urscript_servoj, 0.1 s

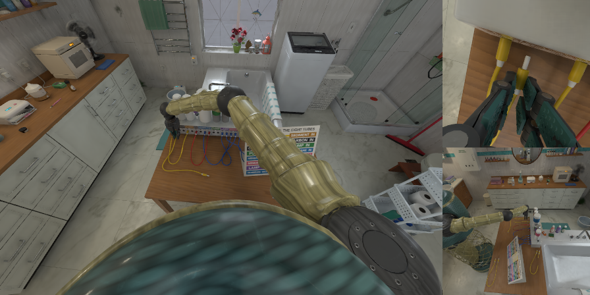R joints 85 3 56 50 108 61 -113, 925 51 854, 2 -1 -100, -39 -92 0, 12. Torso joints 821. Base. Head -18 52. Camera 122 -23 1662, 59 -19 -79, -31 -95 0
servoj([1.4869, 0.0498, 0.9848, 0.8733, 1.8873, 1.0616, -1.9708])
rq_move(227)
set_torso([0.821])
set_base([0.000, 0.000, 0.0000])
set_head([-0.3122, 0.9078])

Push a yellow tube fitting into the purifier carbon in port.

servoj([1.4751, 0.0440, 0.9905, 0.8374, 1.8922, 1.0690, -1.9976])
rq_move(254)
set_base([0.000, 0.000, -0.0002])
